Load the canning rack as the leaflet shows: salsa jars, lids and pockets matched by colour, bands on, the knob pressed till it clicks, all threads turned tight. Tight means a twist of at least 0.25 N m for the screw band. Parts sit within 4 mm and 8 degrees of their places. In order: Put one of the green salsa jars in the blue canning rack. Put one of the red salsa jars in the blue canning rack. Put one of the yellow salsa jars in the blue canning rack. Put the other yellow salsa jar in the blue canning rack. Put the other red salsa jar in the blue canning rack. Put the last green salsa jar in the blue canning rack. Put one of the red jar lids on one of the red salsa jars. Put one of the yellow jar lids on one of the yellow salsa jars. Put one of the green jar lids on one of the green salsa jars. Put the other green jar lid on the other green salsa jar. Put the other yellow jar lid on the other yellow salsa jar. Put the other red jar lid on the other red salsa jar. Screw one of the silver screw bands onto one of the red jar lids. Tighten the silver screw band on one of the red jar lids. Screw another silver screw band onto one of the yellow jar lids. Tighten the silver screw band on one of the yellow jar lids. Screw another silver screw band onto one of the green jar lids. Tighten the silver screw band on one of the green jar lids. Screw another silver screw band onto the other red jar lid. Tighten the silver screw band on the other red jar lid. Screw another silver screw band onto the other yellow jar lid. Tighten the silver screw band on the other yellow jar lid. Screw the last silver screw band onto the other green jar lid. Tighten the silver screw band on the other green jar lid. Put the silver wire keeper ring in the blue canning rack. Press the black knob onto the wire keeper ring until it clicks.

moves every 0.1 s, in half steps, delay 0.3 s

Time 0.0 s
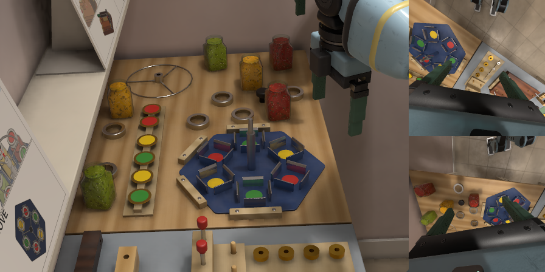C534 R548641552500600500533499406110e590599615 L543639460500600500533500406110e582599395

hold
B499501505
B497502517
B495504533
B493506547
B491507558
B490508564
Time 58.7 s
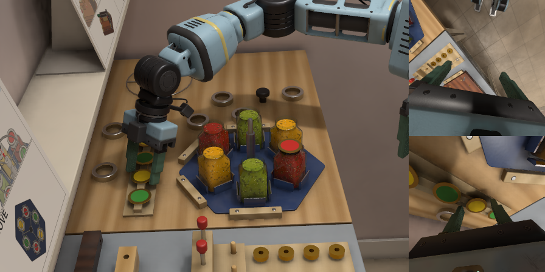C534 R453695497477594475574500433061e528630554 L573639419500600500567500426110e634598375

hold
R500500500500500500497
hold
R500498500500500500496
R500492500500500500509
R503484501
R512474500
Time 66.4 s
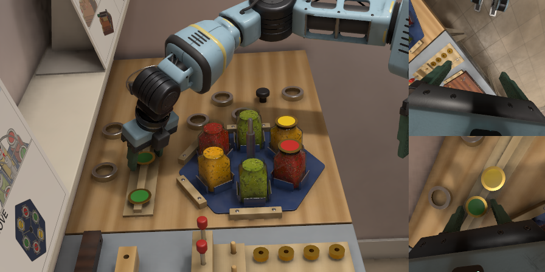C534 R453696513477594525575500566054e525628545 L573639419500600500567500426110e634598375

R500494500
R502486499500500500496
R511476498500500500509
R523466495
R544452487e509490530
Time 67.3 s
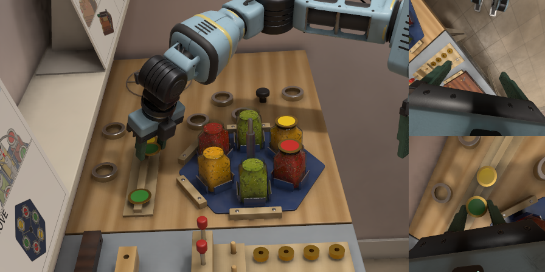C534 R458688511477594525575501567046e526626550 L573639419500600500567500426110e634599375

R586464453
R589470449e497488488
R591474446e495492484
R590482444
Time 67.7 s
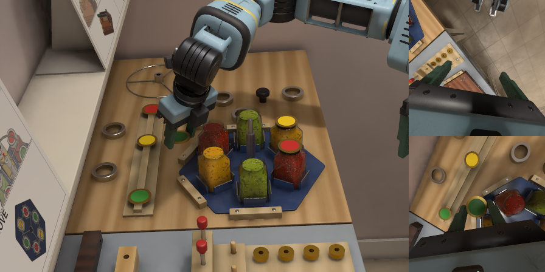C534 R476677503476594525575501567046e529622554 L573639419500600500567500426110e634599375

R590488444
R582498449
R568508458
R543514471
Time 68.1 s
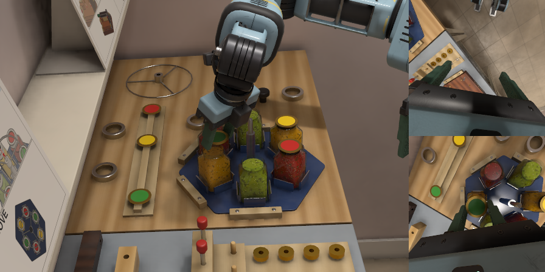C534 R495671491476594525575501567046e528620551 L573639419500600500567500426110e634598375

R519516486
R507510496
hold
R500500500
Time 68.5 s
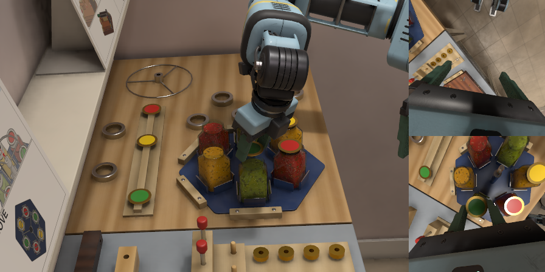C534 R510672482477594525575501567046e526616544 L573639419500600500567500426110e634599375

hold
R498502501
R495510503e498512501
R493520504
R495524503
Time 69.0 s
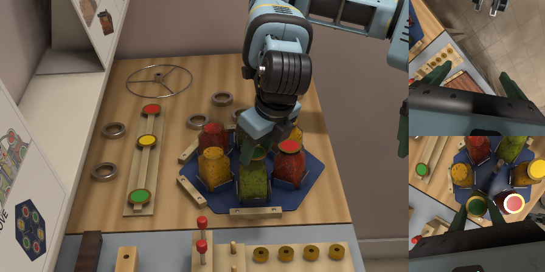C534 R510673481477594525575500567046e526617544 L573639419500600500567500426110e634599375

R498522501
R500518500
R500510500500500500511
hold
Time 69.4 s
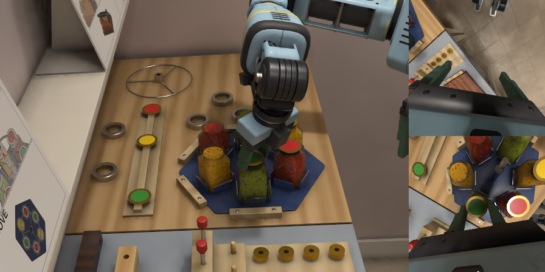C534 R509677482477594525575500567046e526619544 L573639419500600500567500426110e634599375

hold
hold
R500498500
R500490500
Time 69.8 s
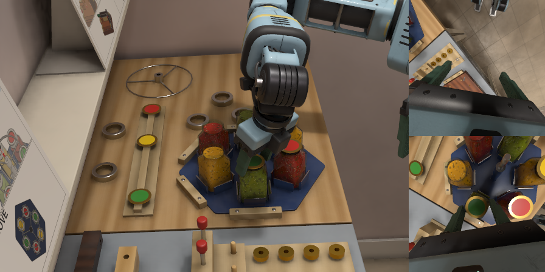C534 R509679482477594525575500567057e525620544 L573639419500600500567500426110e634599375

R498480501
R493476500499504498500
R483478499495514496504
R456484497486536490500
R428492498476558484500
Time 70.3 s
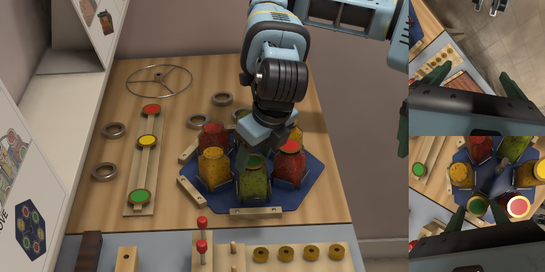C534 R509676482477594525575500566057e526619544 L573639419500600500567500426110e634599375

R409504498467572485500e498516504
R405514498465576489500e496526505
R404522496464576494500
R401526496463576502500
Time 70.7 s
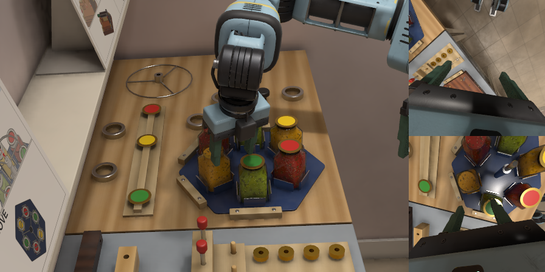C534 R497673482493598517593500538061e526618544 L573639419500600500567500426110e634599375

R399532497464576506500
R399536497464576511500
R406542497469568515500
R415546496476558518500
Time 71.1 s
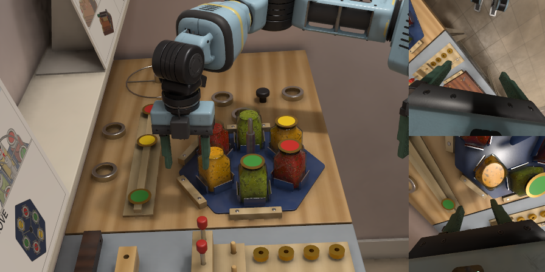C534 R475678481498600491598500480061e525623545 L573639419500600500567500426110e634598375

R440538498484538512500
R467526497493518507500
R486514497498508504500
hold
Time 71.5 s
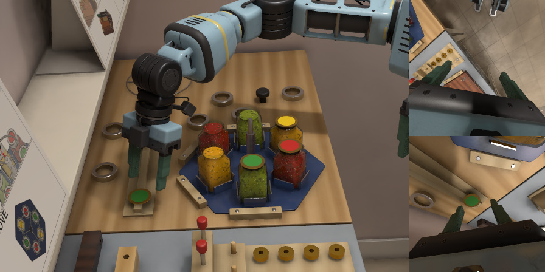C534 R456687481480595475577500437061e525628545 L573639419500600500567500426110e634598375

hold
hold
R500510500e497494495
R498520501e500492496
R497524499e499500494
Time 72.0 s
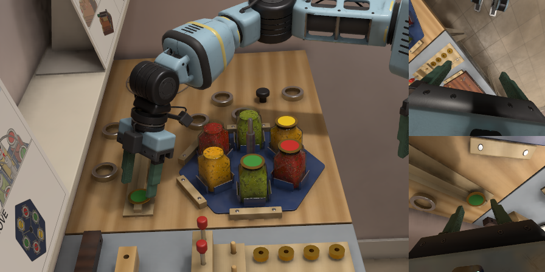C534 R453690481477594475574500432061e524629543 L573639419500600500567500426110e634598375

R499526498e499502494
R500522500e501502497
R500510500e500504500
hold
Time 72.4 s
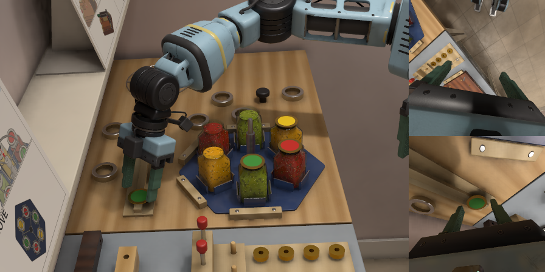C534 R453693481477594474574500432061e524628543 L573639419500600500567500426110e634599375

hold
hold
R500500500500500500484
hold
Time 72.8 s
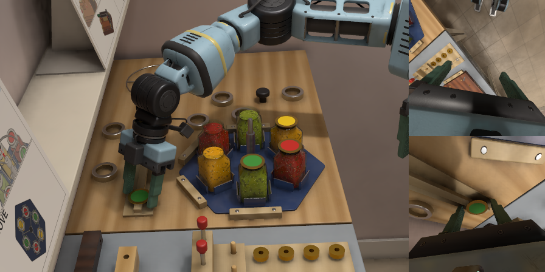C534 R453696481477594475574500433061e524629542 L573639419500600500567500426110e634599375

hold
hold
R500498500
R500492500
R506482501
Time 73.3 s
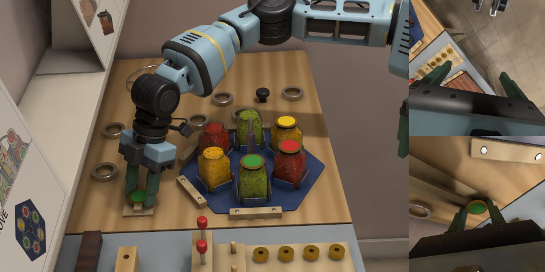C534 R453696481477594475574500433046e524629542 L573639419500600500567500426110e634599375

R513472502
R526458507
R543442516
R559434527
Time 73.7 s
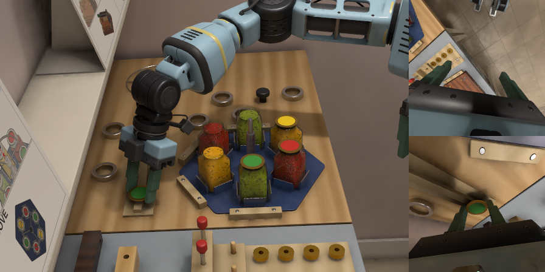C534 R454693481477594474574500433046e524628543 L573639419500600500567500426110e634599375

R569438539
R573450549
R574462555
R576472561
